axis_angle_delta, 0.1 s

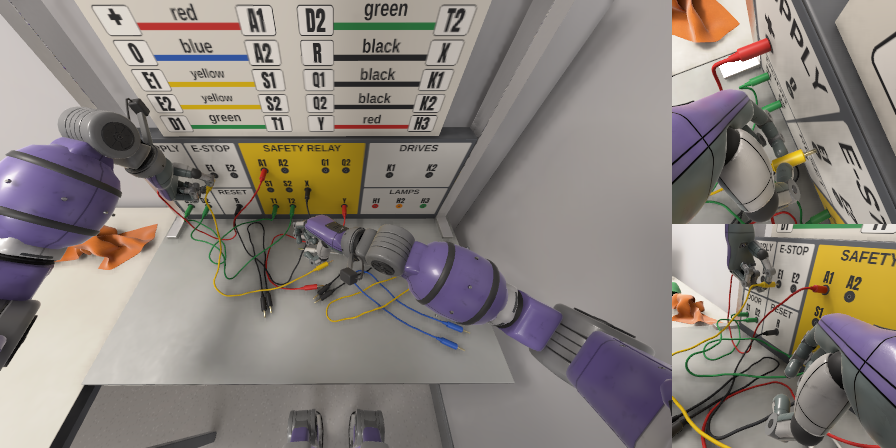R 411 79 915, 2 55 -83, 76 53 37, 11, tips 17 29 107, 17 65 107, 7 43 74, -10 40 66. L 544 301 983, 33 -69 -65, -8 -70 71, 0, tips 19 -36 106, 20 -57 108, 6 -45 63, -10 -43 56. Base. Head 0 52. Camera 136 0 1363, 62 0 -79, 0 -100 0

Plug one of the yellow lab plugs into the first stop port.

right position: 0.0 0.0 0.0; gripper: 1.1; thumb: 0.0 -0.1 0.0; index: 0.0 0.1 0.0; middle: 0.0 0.0 0.0; ring: 0.0 0.0 0.0
left position: 0.1 -0.1 0.1; rotation: 0.99 0.10 -0.05 0.1; gripper: 0.0; thumb: 0.3 -1.8 -1.0; index: 0.2 1.7 -1.2; middle: 0.0 0.0 0.0; ring: 0.0 0.0 0.0
base: 0.0 0.0 0.0
